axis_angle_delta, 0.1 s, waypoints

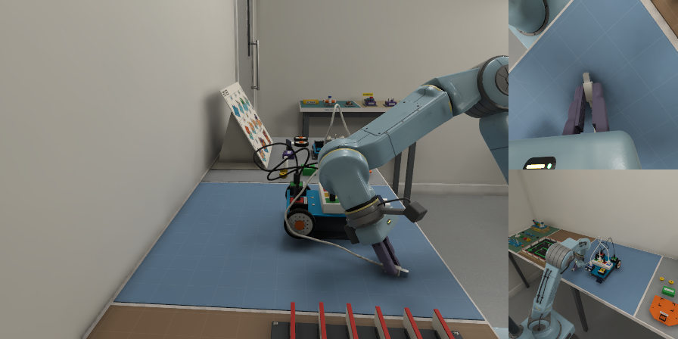R 429 53 17, -45 24 -86, 49 87 -1, 11. Base. Camera 609 675 376, 9 -95 -29, -100 -9 -1

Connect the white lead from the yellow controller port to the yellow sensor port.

position: 0.1 -0.3 1.1; rotation: 0.82 0.27 0.51 0.2; gripper: 0.0
base: 0.0 -0.1 0.0
